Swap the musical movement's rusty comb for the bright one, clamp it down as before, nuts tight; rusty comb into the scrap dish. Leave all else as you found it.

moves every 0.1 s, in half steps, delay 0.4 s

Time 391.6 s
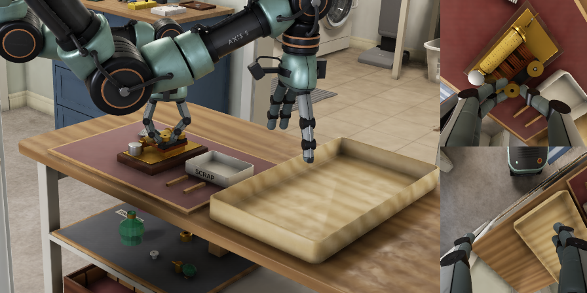C521 R531609536500600500474499597126t500425646i512574647m488574647e456578516 L472652645500600500600500503017t500517645i512483646m488484646e392591625

L496488503t500485494i500511496m500512496
L494472503500502500500i500512496
L491468506500512500500
L486470511500528500500t500485494
L473482519500560500500
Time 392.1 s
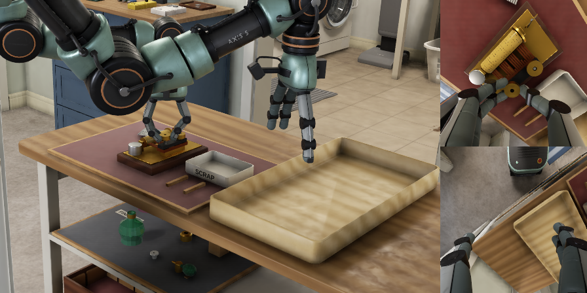C521 R531609536500600500474499597126t500425646i512574647m488574647e456578516 L472651645499600500600501503017t500517645i512483646m488484646e392591625

L463494530500588500500
L457502533498602500500
L456502535498606500500
L456504535500606500500
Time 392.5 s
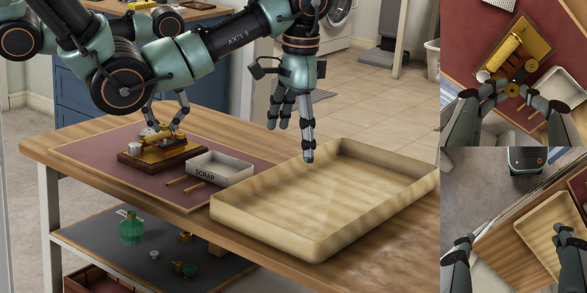C521 R531609536500600500474499597126t500425646i512574647m488574647e456578516 L470644647500600500599500487016t500517645i512483646m488484646e389590628

L458502535500610498500
L457502533500610500500
L456502535500608500500
L456502535498606500500
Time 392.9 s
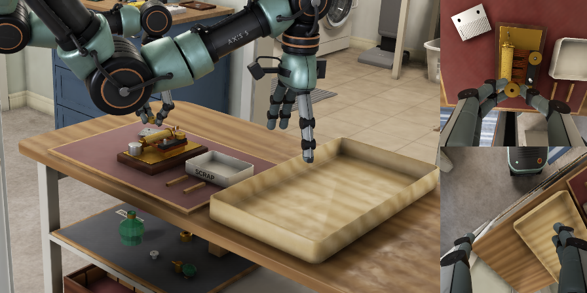C521 R531609536500600500474499597126t500425646i512574647m488574647e456578516 L463644652499600500570501429016t500517645i512483646m488484646e382588635

L456508535498606500500
L457532533500606500500
L461556530500598500500
L472572522500570500500
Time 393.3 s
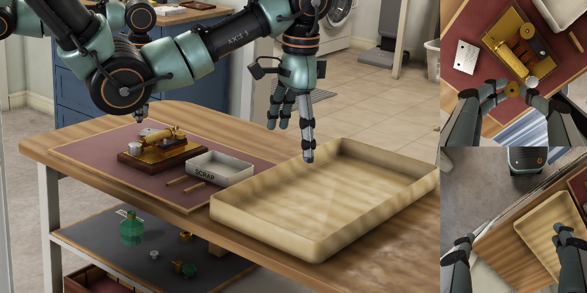C521 R531609536500600500474499597126t500425646i512574647m488574647e456578516 L453644660500600500486500401016t500517645i512483646m488484646e371582646

L482576514500538498500
L491568504500516498500
L496552503
L496534503
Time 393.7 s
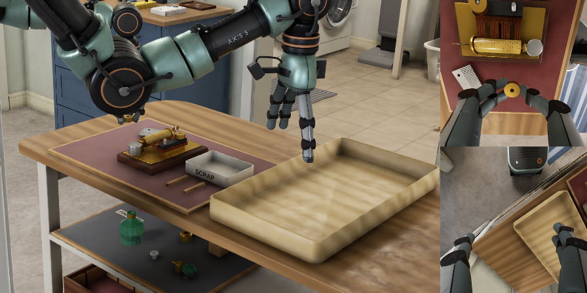C521 R531609536500600500474499597126t500425646i512574647m488574647e456578516 L446650666499600500427500431016t500517645i512483646m488484646e367579648

L496522501
hold
hold
hold
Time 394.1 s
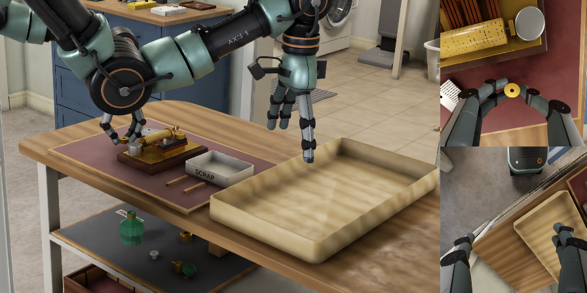C521 R531609536500600500474499597126t500425646i512574647m488574647e456578516 L444664667500600500416500446016t500517645i512483646m488484646e369583643

hold
L496502503500500500500t500492497i500506498m500506498
Lt500499500i500500501m500500501
L496500503t500502500i500498500m500498500
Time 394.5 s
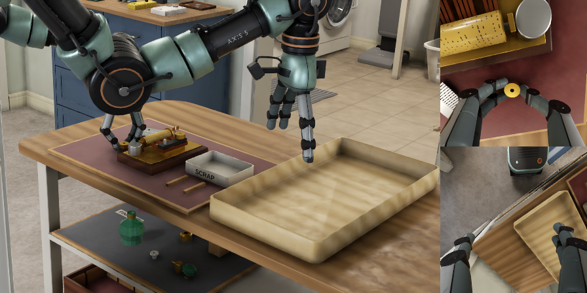C521 R531609536500600500474499597126t500425646i512574647m488574647e456578516 L444667667500600500416500446016t500517645i512483646m488484646e370583642

Lt500503500i500497500m500497500
Lt500503499i500496499m500496499
Lt500504500i500496500m500495500
Li500497500
hold
Lt500502500
